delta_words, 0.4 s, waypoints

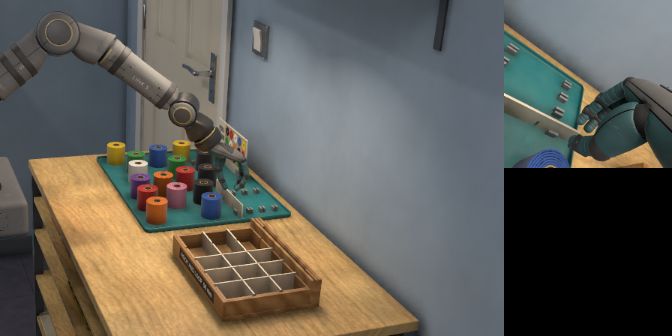R 0 721 1807, 5 100 1, 99 -5 9, 13, tips 12 26 104, 17 52 106, 4 52 105. Base. Camera 803, 2 35 94, 100 -7 0

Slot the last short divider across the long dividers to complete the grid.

R left 3 down 11 away 57 ccw 17 open 1t500500500i500500500
